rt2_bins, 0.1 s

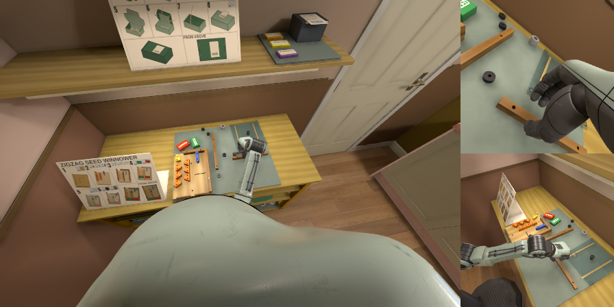R 573 -281 68, 0 0 -100, 98 -18 0, 38, tips 19 28 148, 31 85 150, 9 85 150, -13 48 79. Base. Head -20 57. Camera 96 -24 876, 52 -19 -84, -34 -94 0

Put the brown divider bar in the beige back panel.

0 128 128 127 128 128 128 172 128 129 128 128 128 128 128 127 128 128 128 128 128 128 128 128 128
